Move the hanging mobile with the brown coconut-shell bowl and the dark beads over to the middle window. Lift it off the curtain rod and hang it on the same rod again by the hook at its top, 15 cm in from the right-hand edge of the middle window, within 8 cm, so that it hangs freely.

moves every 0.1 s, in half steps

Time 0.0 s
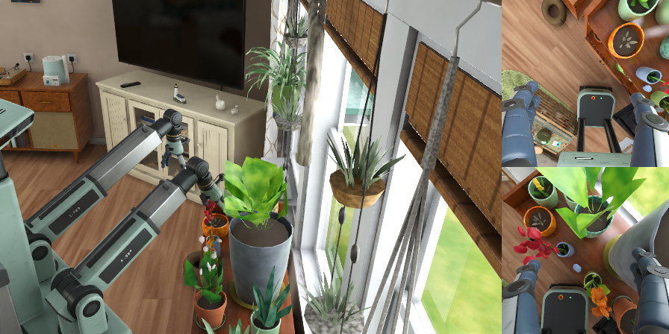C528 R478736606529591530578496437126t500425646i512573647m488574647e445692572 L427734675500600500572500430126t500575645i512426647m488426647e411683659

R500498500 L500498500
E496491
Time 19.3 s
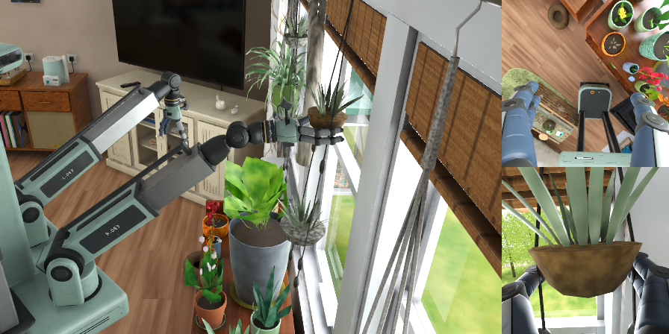C528 R556608518599487501501500400096t500443646i512554646m488558647e475631515 L427695675500600500572500430126t500575645i512426647m488426647e411644659

R498486500
R498490500
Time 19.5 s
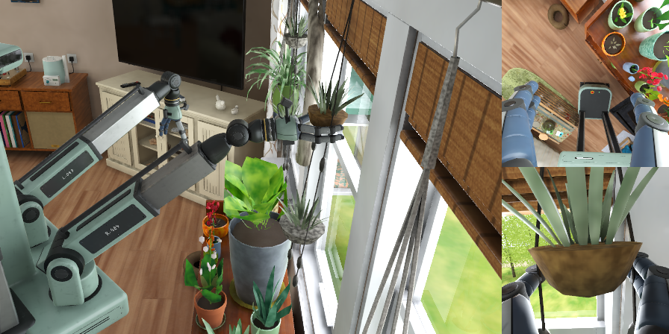C528 R556607518599487501501500400096t500443646i512554646m488558647e475630515 L427695675500600500572500430126t500575645i512426647m488426647e411644659

hold
hold
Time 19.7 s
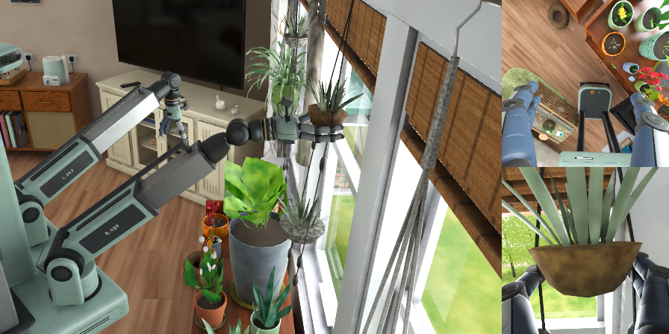C528 R556607518599487501501500400096t500443646i512554646m488558647e475630515 L427695675500600500572500430126t500575645i512426647m488426647e411644659

R498494502
R498482502
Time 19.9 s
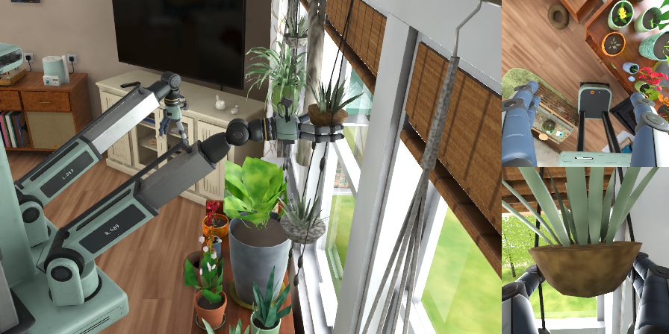C528 R556607518599487501501500400096t500443646i512554646m488558647e475630515 L427695675500600500572500430126t500575645i512426647m488426647e411644659

R499470504
R497464507500500500500
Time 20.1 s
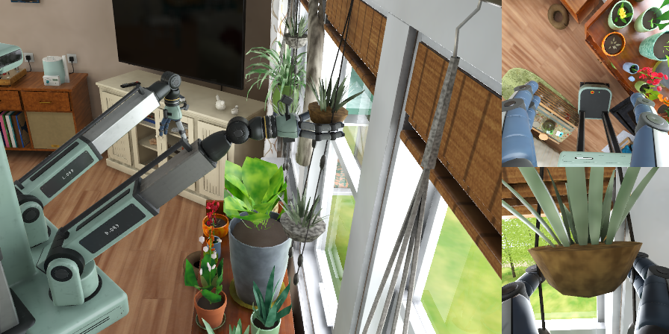C528 R556605518599487501501500400096t500443646i512554646m488558647e476628515 L427695675500600500572500430126t500575645i512426647m488426647e411644659

R497468509500500498500
R496478515499500496500
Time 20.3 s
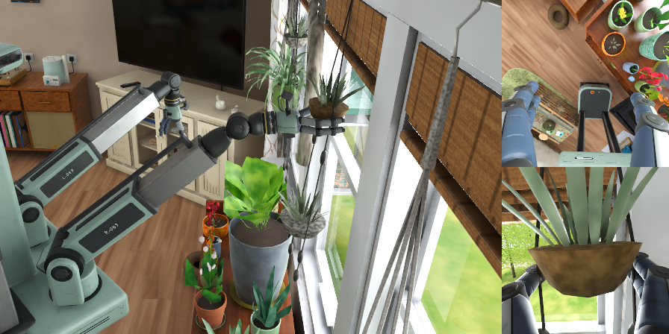C528 R556602519599486501501500400096t500443646i512554646m488558647e476626515 L427695675500600500572500430126t500575645i512426647m488426647e411644658

R497486521501500492500
R496494527500500490500
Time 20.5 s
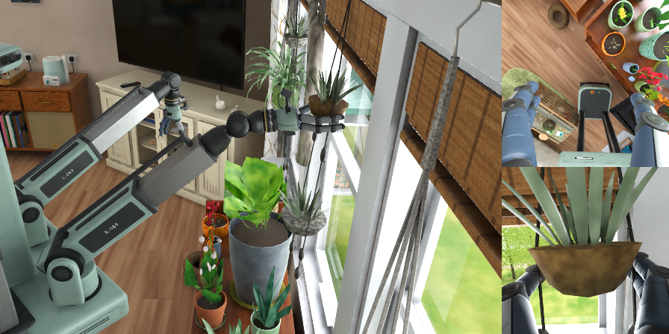C528 R556601520599484501501500400096t500443646i512554646m488558647e476626517 L427695675500600500572500430126t500575645i512426647m488426647e411644659

R497498529500500490500
R497504529501500492500
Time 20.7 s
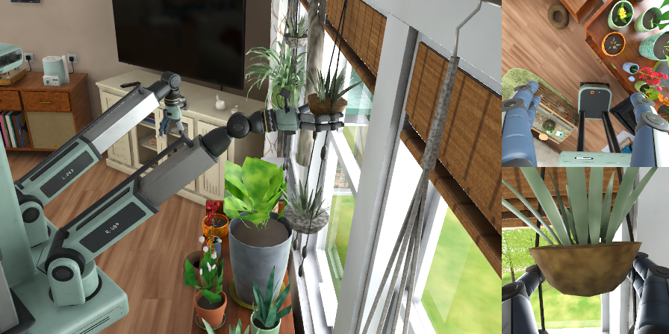C528 R556601523598481501501500400096t500443646i512554646m488558647e476628519 L427695675500600500572500430126t500575645i512426647m488426647e411644658

R499510529501500492500
R498516525
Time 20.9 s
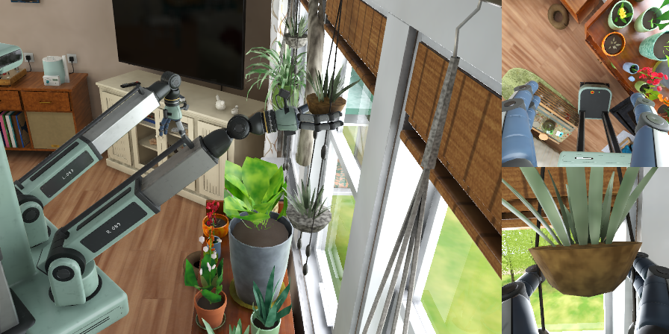C528 R556602525598478501501500400096t500443646i512554646m488558647e476630521 L427695675500600500572500430126t500575645i512426647m488426647e411644658

R497520519
R496520513
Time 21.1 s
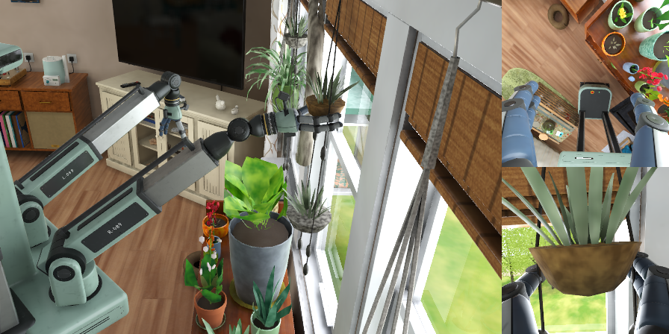C528 R556603527597477501501500400096t500443646i512554646m488558647e476632522 L427695675500600500572500430126t500575645i512426647m488426647e411644658

R497520507
R498516502
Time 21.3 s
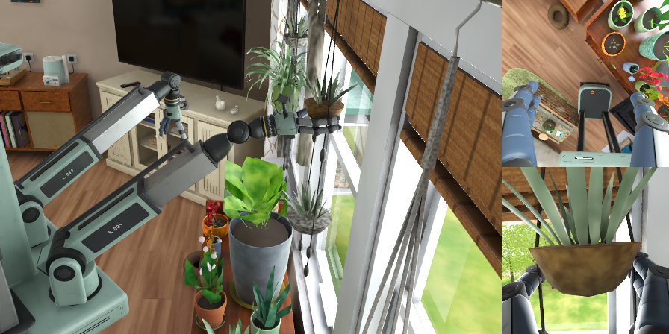C528 R555605528597477501501500400096t500443646i512554646m488558647e476634523 L427695675500600500572500430126t500575645i512426647m488426647e411644658

R498510500
R498504500
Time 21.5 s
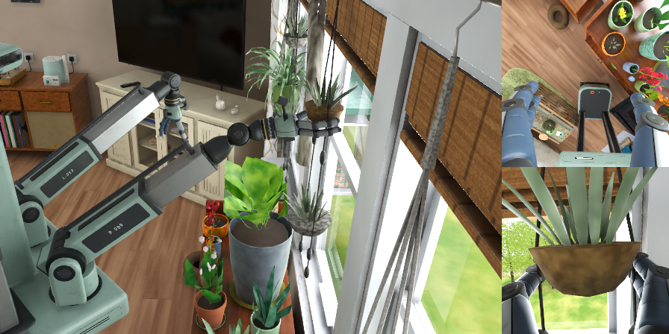C528 R555607528597477501501500400096t500443646i512554646m488558647e476635523 L427695675500600500572500430126t500575645i512426647m488426647e411644659

hold
hold
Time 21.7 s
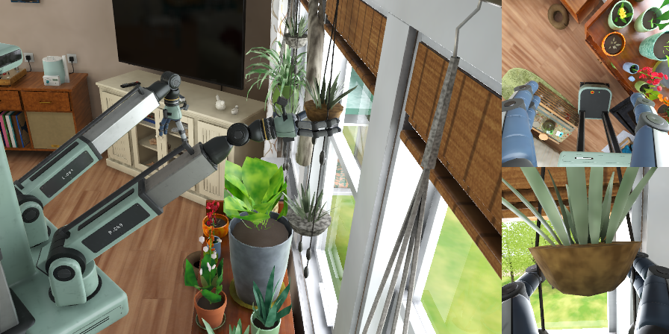C528 R555607528597477501501500400096t500443646i512554646m488558647e476635523 L427695675500600500572500430126t500575645i512426647m488426647e411644659

hold
R500498500
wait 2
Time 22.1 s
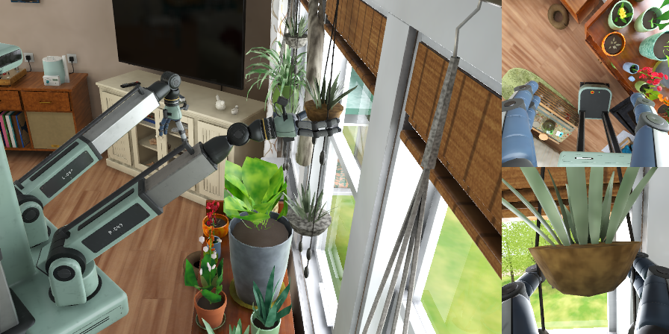C528 R555607528597477501501500400096t500443646i512554646m488558647e476635523 L427695675500600500572500430126t500575645i512426647m488426647e411644659

hold
Rt500518501i500482501m500486502
Rt500503501i500497501m500497501
Rt500499500i500501500m500501500
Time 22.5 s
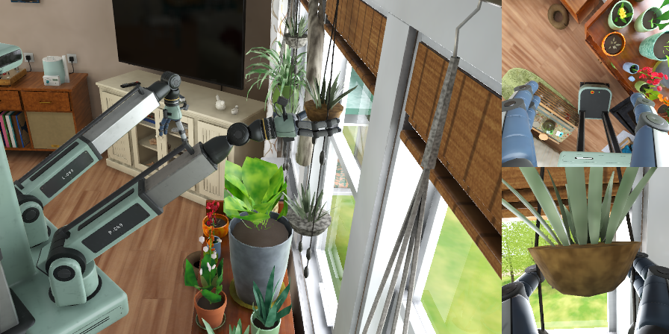C528 R555607528597477501501500400099t500441645i512554646m488559647e476635523 L427695675500600500572500430126t500575645i512426647m488426647e411644659

Rt500498501i500503501m500503501
Rt500495501i500510501m500507501
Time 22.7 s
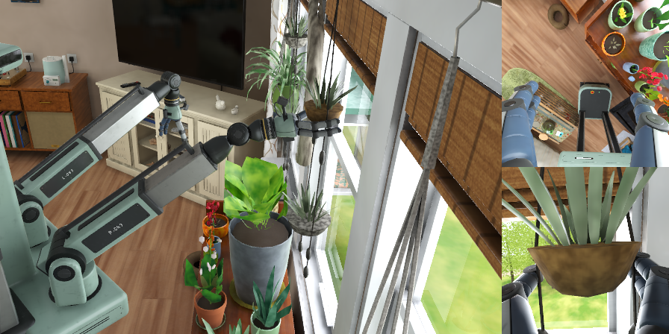C528 R555607528597477501501500400104t500438645i512557646m488562647e476635523 L427695675500600500572500430126t500575645i512426647m488426647e411644659

Rt500489501i500516501m500510501
Rt500489501i500515500m500512500
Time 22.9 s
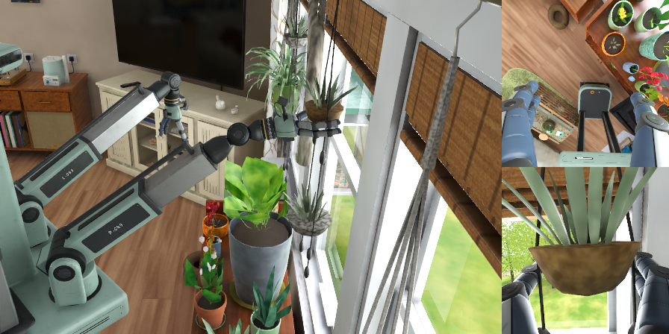C528 R555607528597477501501500400117t500433646i512566647m488569647e476635523 L427695675500600500572500430126t500575645i512426647m488426647e411644659

R498498500t500491500i500509499m500509499
Ri500502499m500502499
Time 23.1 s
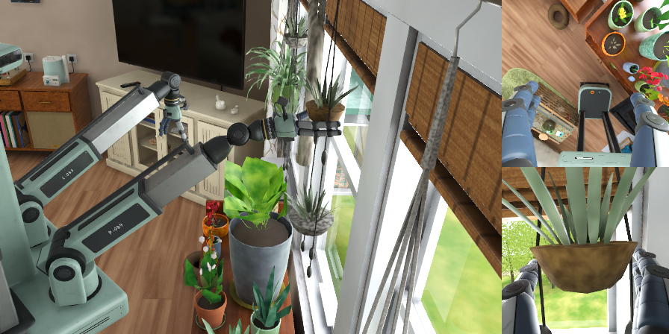C528 R555607528597477501501500400126t500426646i512575647m488577647e476635523 L427695675500600500572500430126t500575645i512426647m488426647e411644659

Ri500499500m500498500
R492500501m500498500
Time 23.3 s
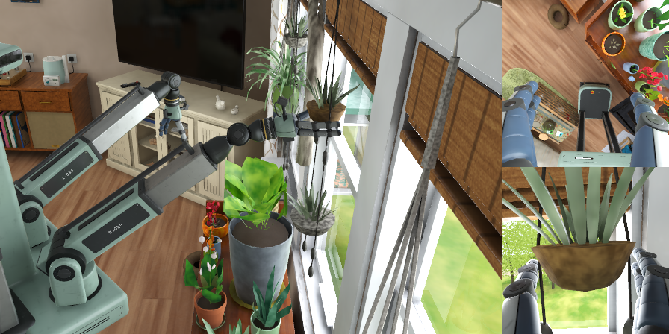C528 R555607528597477501501500400126t500424646i512574646m488575647e476635523 L427695675500600500572500430126t500575645i512426647m488426647e411644659

R476506500t500501500m500499500
R453512500
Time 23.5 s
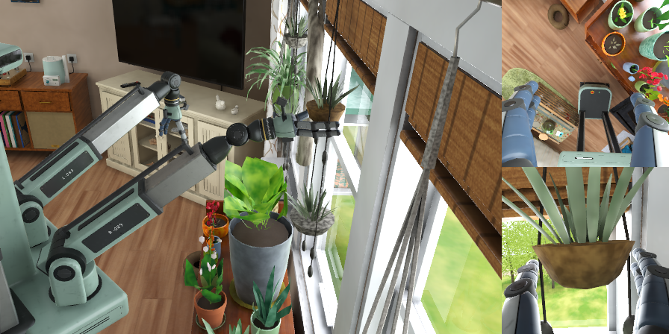C528 R554608528597477501501500400126t500424646i512574647m488574647e475636523 L427695675500600500572500430126t500575645i512426647m488426647e411644659

R427516498
R410520497
